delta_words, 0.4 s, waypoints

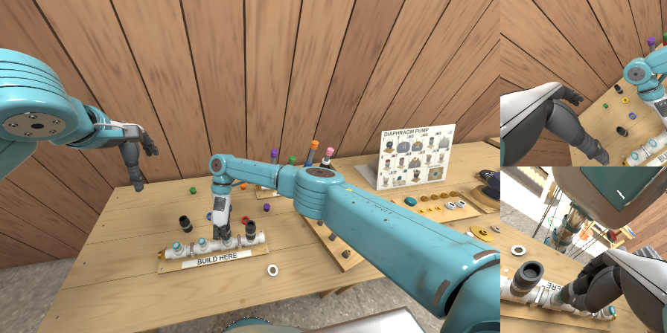R -85 539 274, 0 100 0, -17 0 -98, 32, tips 15 21 124, 21 68 125, 4 68 125. L -239 262 282, 0 100 0, 17 0 -98, 96, tips 15 12 123, 21 -106 124, 4 -106 125. Base. Camera 701, 0 68 73, 100 0 0

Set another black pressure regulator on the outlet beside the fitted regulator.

R down 5 tipaway 0 close 15t500512498i499493499m500496499 L right 0 B500500500
